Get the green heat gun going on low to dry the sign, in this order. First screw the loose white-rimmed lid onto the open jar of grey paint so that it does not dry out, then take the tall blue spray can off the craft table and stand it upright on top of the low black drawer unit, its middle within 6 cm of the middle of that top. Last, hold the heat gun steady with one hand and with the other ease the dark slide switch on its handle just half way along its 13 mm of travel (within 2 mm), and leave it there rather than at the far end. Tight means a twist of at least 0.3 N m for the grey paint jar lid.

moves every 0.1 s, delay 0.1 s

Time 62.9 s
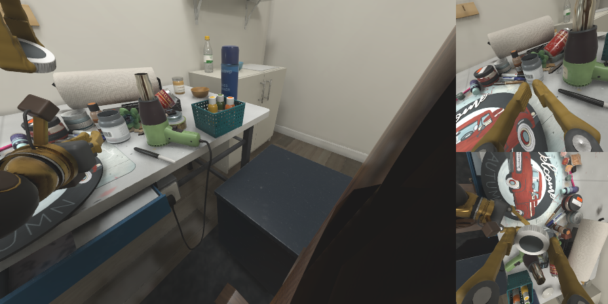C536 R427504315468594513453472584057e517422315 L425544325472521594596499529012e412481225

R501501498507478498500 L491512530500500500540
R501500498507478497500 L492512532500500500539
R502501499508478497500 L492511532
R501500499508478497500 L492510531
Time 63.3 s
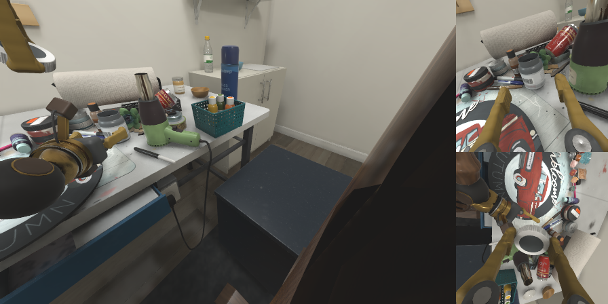C536 R427504315467594513434468568057e517423317 L422548335472521594596499529090e417486229

R501500499507477497500 L492507530
R502500499507477497500e490514505 L493505529500501500500
R502501499507478497500 L493503528
R501501498507479497500 L494502526
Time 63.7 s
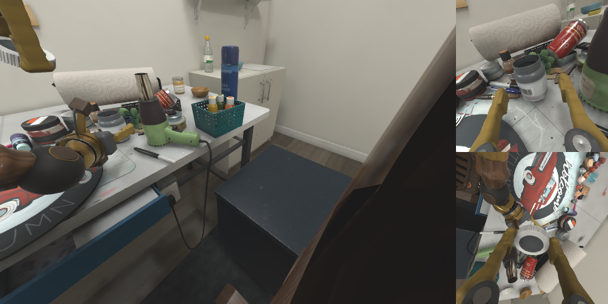C536 R427504315468594512418466546057e517425318 L419551346472521594596500529090e424491234

R501501498507481498500 L495500521
R501501498505485498500 L497499514
R502500499503491499500 L499499506
hold
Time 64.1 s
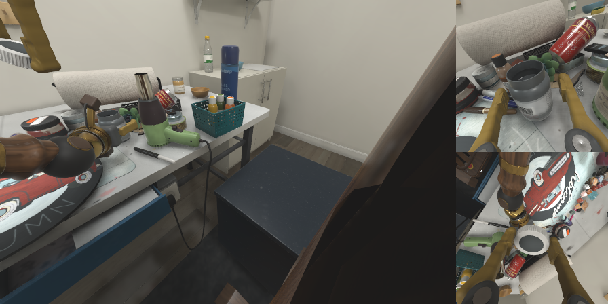C536 R427504315468594512409466523057e518426319 L416552355473521594596500528090e433497238

hold
L504496495
L504496495
hold
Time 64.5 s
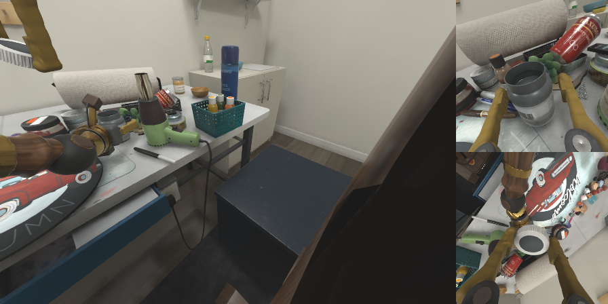C536 R427504315468594512408466520057e518426319 L415552356472521594596500528090e435498239

hold
R501501498502496500500 L504496495501500500460
R501501498503491499500 L504496495501500500460
R501501498505485498500 L504496495501500500460
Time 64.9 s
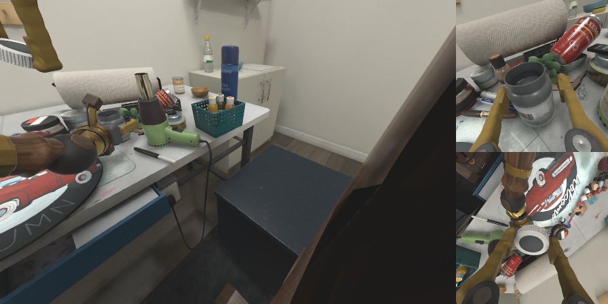C536 R427504315468594512408466518057e518426319 L416552356472521594596499529077e435498239

R501500499506481497500 L503497495500500500460
R502500499507479497500 L503497495500500500490
R502501499507479497500 L503497495500501500490
R502501499506482498500 L504497494501501500490
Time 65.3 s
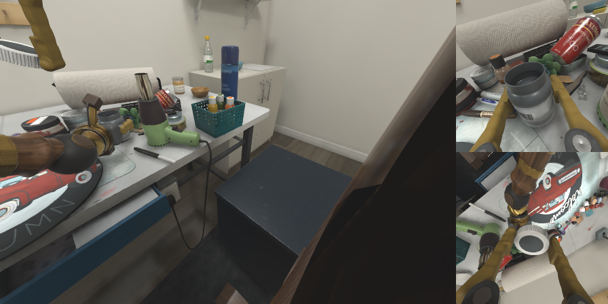C536 R427504315468594512405469495057e518427320 L415552356472521594596499529061e435498239

R501501499505485498500
hold
L504497495500500500500
R501500499501499500500
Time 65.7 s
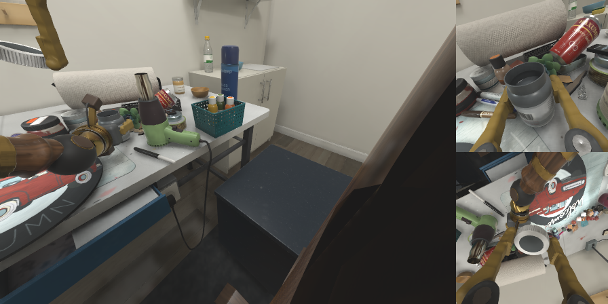C536 R427504315468594512407471479057e518429321 L416552356473521594596499528061e435498239

hold
hold
hold
hold
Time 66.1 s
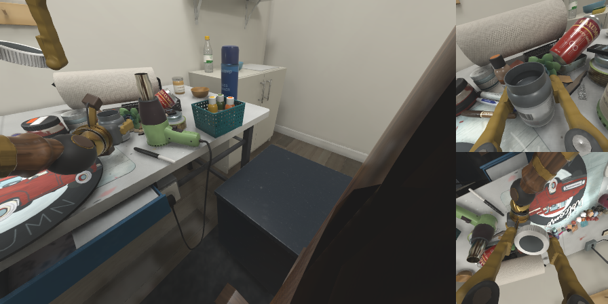C536 R427504315468594512407471478057e518429321 L415552356473521594596499528061e435498239

hold
hold
R502501498500496499500 L504490492
R502502498500491497500 L505483488
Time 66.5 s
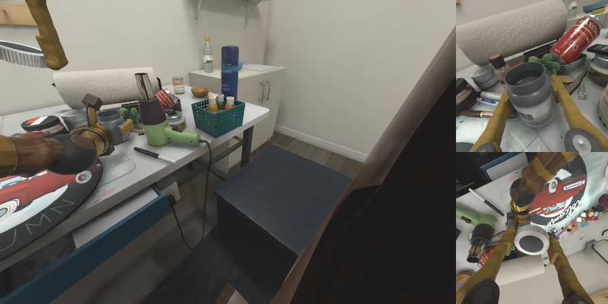C536 R427504315468594512407471478057e518429321 L416552356472521594596499528061e435498239

R502503498500486494500 L507477479500501500500
R502504498500483493500 L511476470500504500500
R502504498500481492500 L514482461500506501500
R503504498500480492500 L515489454501509501500
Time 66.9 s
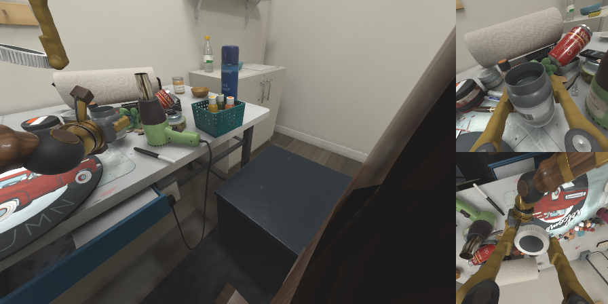C536 R427505315473596507410477463057e517431322 L418546349474522594596500526061e426490236

R503504497501480491500 L517495450501510500500e468488473
R503505497501480491500 L518497448501511500500
R503509497501480491500 L519497448501511500500
R503515498500480492500 L518498449501511500500
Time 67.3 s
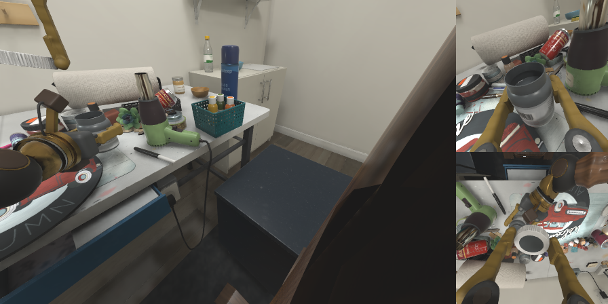C536 R427506314482598503419486443057e514435323 L423545333485522596599500516061e414483227

R503521498500480492500 L516499456501509500500
R503525498500480492500 L512499465501507500500
R503528498501480491500 L509499479
R503528498501480492500
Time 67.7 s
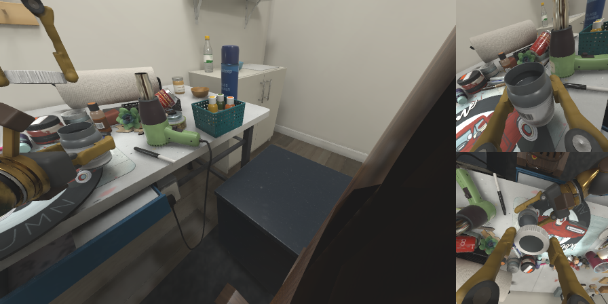C536 R428513314491600499433493426057e509440323 L427544319494521597600500506061e406480217

R503524498501483493500
R503519499501487495500 L501499499500501500500
R503511499500492497500
R502506499500496498500
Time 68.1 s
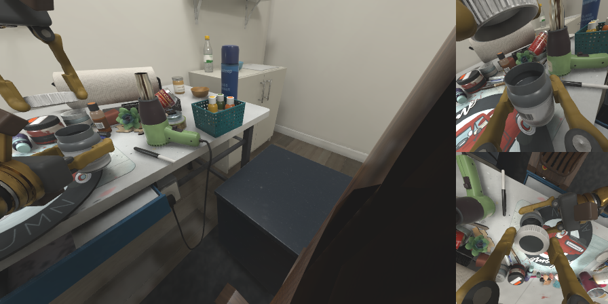C536 R428520314499600499448499414057e504446322 L428544318495521598600500505061e405480216

hold
hold
R502500498
hold
hold
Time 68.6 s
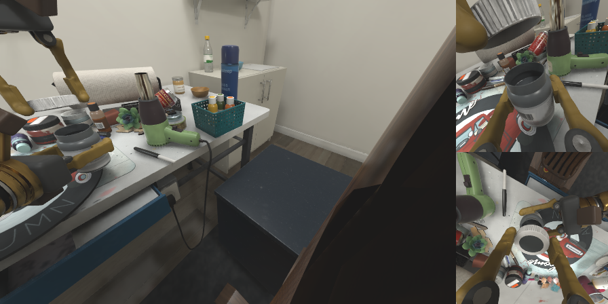C536 R428521314501600499450499413057e503447322 L428544318496521598600500505061e405480215

hold
L502499498
hold
hold
hold
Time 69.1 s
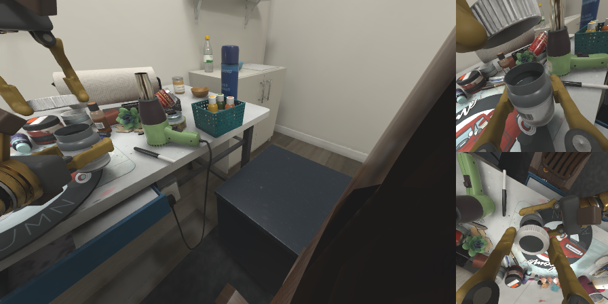C536 R428521314501600499450499413057e504447322 L428544318496521598600500505061e405480215

hold
hold
hold
hold
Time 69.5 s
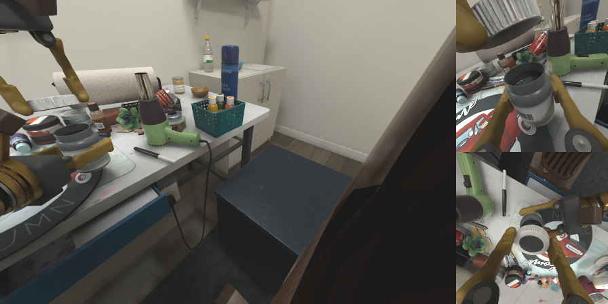C536 R428521314501600499450499413057e504447322 L428544318496521598600500505061e405480215

hold
hold
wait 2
R501503499500495500508
R501506499500490500500
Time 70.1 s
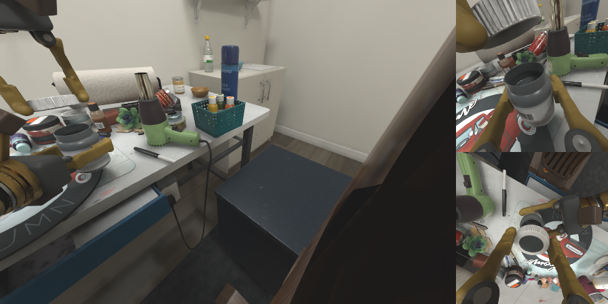C536 R428521314501600499450499413057e504447322 L428544318496521598600500505061e405480215

R501509499500484500500
R501511499500480500500
R501512499500478501500
R501513499500477501500
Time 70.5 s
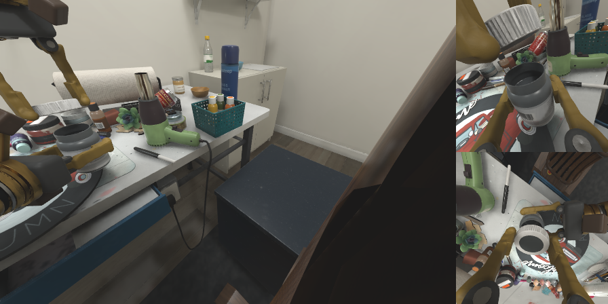C536 R428523314501600499464499407058e503449322 L428544318496521598600500505061e405480215

R501514499500477501500
R502515500501478500500
R502515500501483500500
R502515499
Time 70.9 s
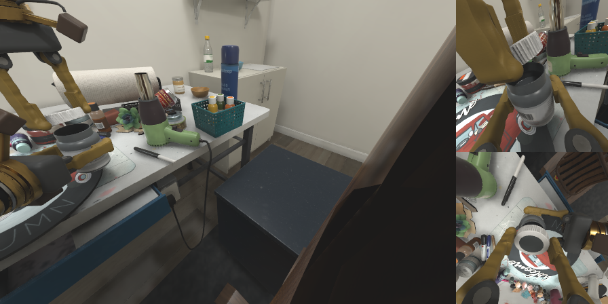C536 R428528314501600499490499401058e502453323 L428544318496521598600500505061e405480215

R502513499500495500500
R503511498
R503509498
R503508498
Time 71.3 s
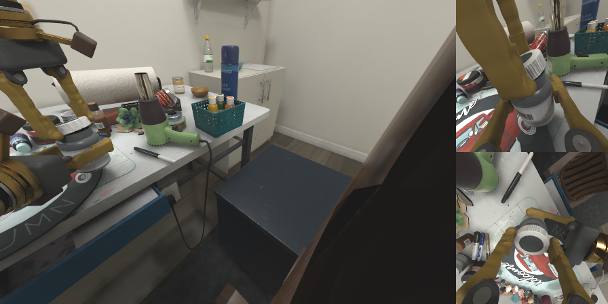C536 R428532314501600499499499400058e502455323 L428544318496521598600500505061e405480215

R503507498
R503507499e490510494
R503507499
R503507499
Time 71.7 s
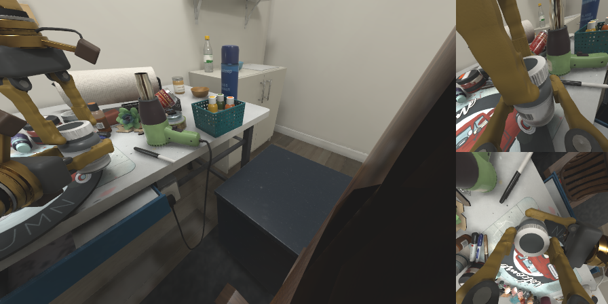C536 R428534314501600499499499400058e502456323 L428545318496522597600499505061e405480215

hold
hold
hold
hold
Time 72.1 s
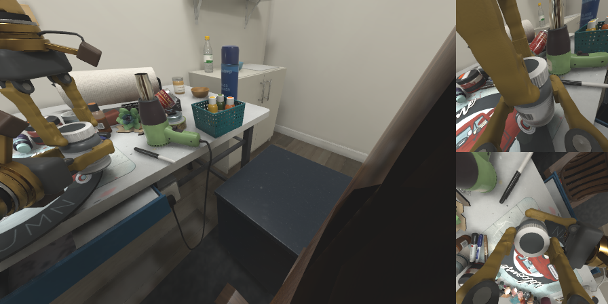C536 R428535314501600499499499400058e502456323 L428545318496522597600499504061e405480215

hold
hold
hold
hold
L502497499
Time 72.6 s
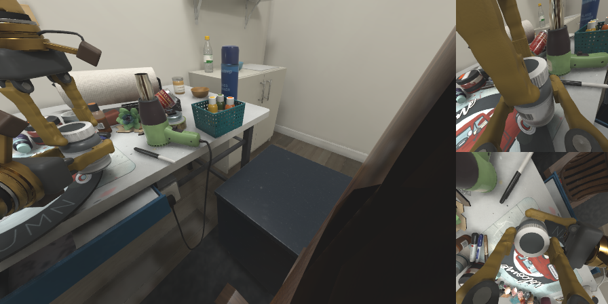C536 R428535314501600499499499400058e502455323 L428545318496522598600499504061e405480215

hold
R503506498500512500490 L502497499501499500500
R503506498500533500500 L501497499501497500500
R503506498500553500500 L501497499500496500500
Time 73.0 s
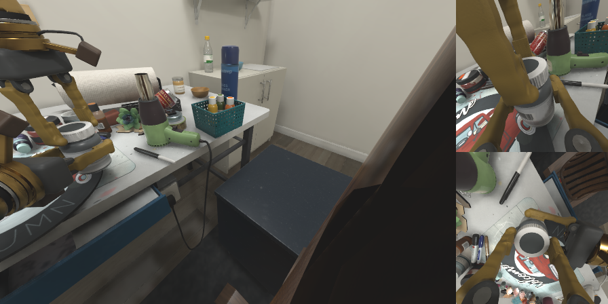C536 R428535314500600500493500400057e502455323 L428545318495521598600499505061e405480216

R503506498500564500500 L501497499500495500500
R503506498500568500500 L501497499500495500500
R503506499501569500500 L501498499500494500500
R502506499501569500500e488503490 L501497498500494500500
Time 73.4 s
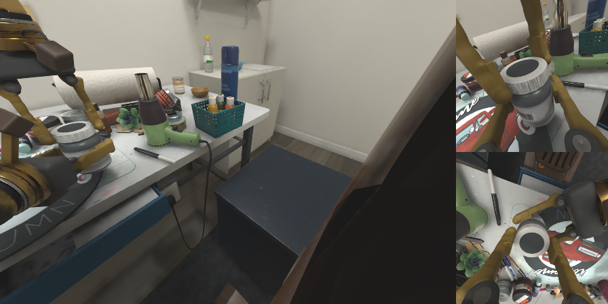C536 R428535314500600499430499428057e501454322 L428545318490521597599500510061e406481217

R503506499501569500500e487501489 L501498498499495499500
R502506499501569500500 L501498498499495500500
R503506499501570500500 L501498498499495500500
R503506499502570500500 L501498498500495500500
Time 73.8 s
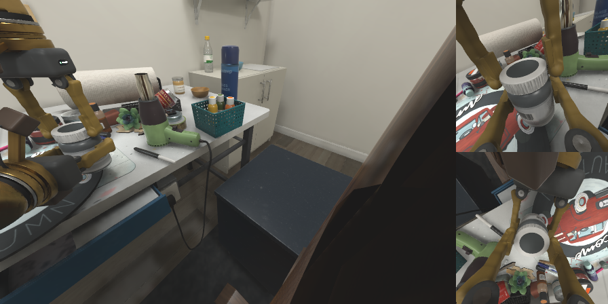C536 R428535314500600498400500499057e500450320 L428545318484521596599500516061e407481218

R503505499502570500500 L501498498500495499500
R503505499502569500500 L500498498499495499500
R503505499502569500500e486502487 L500498498499494500500
R503505499501569500500e485502486 L500498498499494500500
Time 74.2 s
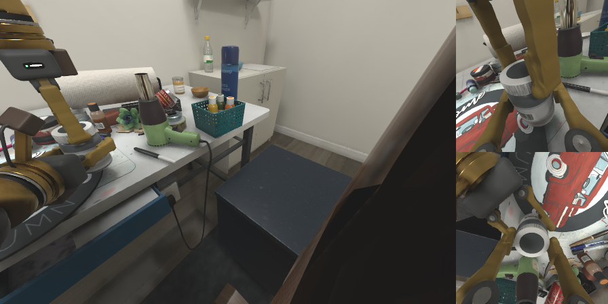C536 R428535314499600499429500570057e499446317 L428545318479520596598500522061e408482219

R503505500501570500500 L500498498499494500500
R503505499501570500500 L500498498499495500500
R503505499502569499500 L500498498499495500500
R504505499502569499500 L501498498500495500500
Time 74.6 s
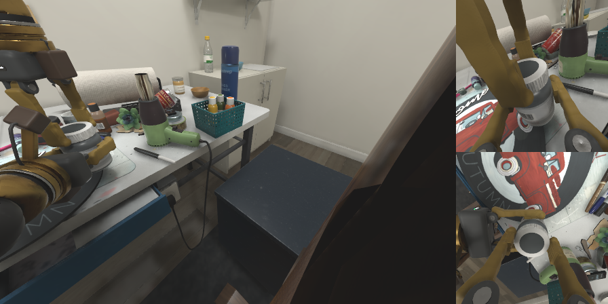C536 R428535314498600499500501600057e498442313 L427545318473521594596499528061e409483221

R504504499501569498500 L500498498500494501500
R504505499501570498500e485512489 L501498498500495501500
R503504499501569498500e487517495 L500498498499495501500
R504505499501569498500e488519498 L500498498500495501500
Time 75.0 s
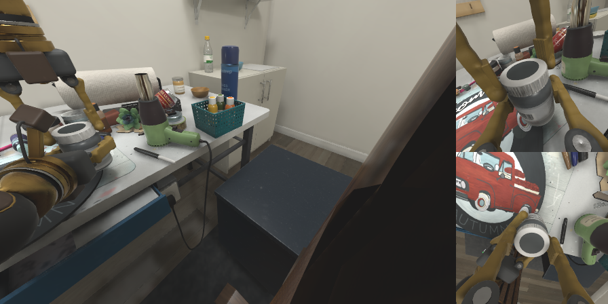C536 R428535314498600500571501571057e495438309 L427545318467521592594498534061e410484222

R504505499501569498500e489519499 L500499498500495502500
R504505499500570498500e490520500 L501499498500494502500
R504504499500570498500e490520500 L500498498500494502500
R504504499500570498500e490521501 L501498498500494502500
